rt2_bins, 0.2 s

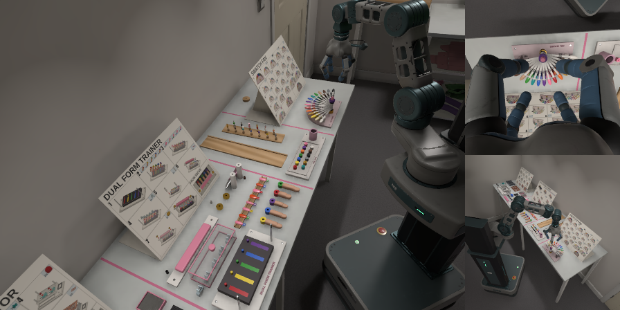R 26 -575 1002, 0 0 -100, 99 -10 0, 67, tips 0 -43 157, 43 0 157, 0 43 158, -43 0 157. Base. Camera 851 454 1721, -20 -71 -68, -93 36 -10

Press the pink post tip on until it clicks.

0 128 128 130 128 128 128 148 128 128 128 128 128 128 128 128 128 128 128 128 128 128 128
